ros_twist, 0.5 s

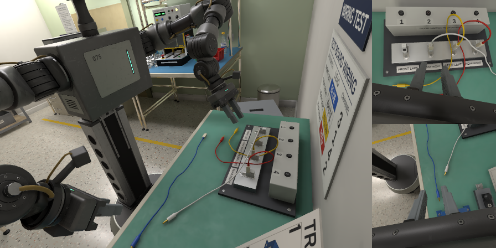R 479 -376 973, -5 57 -82, 100 10 0, 30. L 583 111 936, 56 -9 -82, -19 -98 -2, 30. Base. Camera 799 -474 1309, -53 67 -52, 83 53 -15

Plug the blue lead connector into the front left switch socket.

right_twist: {linear: {x: 0.000, y: 0.000, z: 0.000}, angular: {x: 0.00, y: 0.00, z: 0.00}}
right_gripper: {position: 0.030}
left_twist: {linear: {x: -0.114, y: 0.003, z: 0.061}, angular: {x: 0.58, y: 1.13, z: -0.85}}
left_gripper: {position: 0.030}
cmd_vel: {linear: {x: 0.000, y: 0.000}, angular: {z: 0.000}}
